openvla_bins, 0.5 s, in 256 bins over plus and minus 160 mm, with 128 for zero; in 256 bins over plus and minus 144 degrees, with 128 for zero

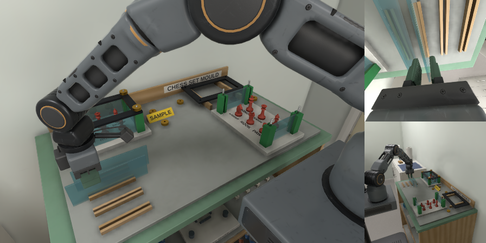R -214 126 537, 1 81 58, 52 49 -70, 22. Base. Camera 495, -1 -81 -58

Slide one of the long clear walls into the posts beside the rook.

128 128 128 128 128 128 0 128 128 128
